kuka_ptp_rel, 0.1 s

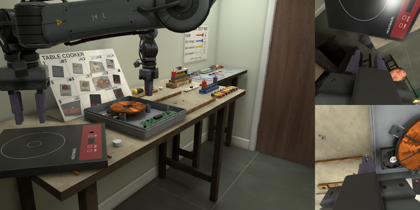R joints 52 75 -120 94 -24 -12 -35, 221 -502 872, 0 0 -100, 67 74 0, 3. L joints 32 -6 -12 56 -32 -88 -41, 573 82 977, 0 0 -100, -100 -7 0, 40. Torso joints 655. Base. Camera 362 690 1195, -15 -94 -30, -99 15 2

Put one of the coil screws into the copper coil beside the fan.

R: PTP_REL {A1 0.07, A2 0.19, A3 -0.01, A4 -0.05, A5 -0.06, A6 0.10, A7 -0.15}
R: GRIP(0.0)
L: PTP_REL {A1 0.03, A2 -0.12, A3 -0.10, A4 -0.12, A5 0.09, A6 0.09, A7 0.06}
SET_base({forward 0.0, left -1.7, turn_left -0.29})
